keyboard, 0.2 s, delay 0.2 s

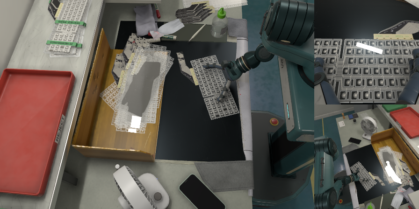R 151 915 532, -77 62 -17, -25 -5 97, 106, tips 0 -77 114, 10 76 115, -10 76 115. Camera 933, -7 90 44, 100 7 0

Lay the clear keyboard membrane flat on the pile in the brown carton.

> f4 w1
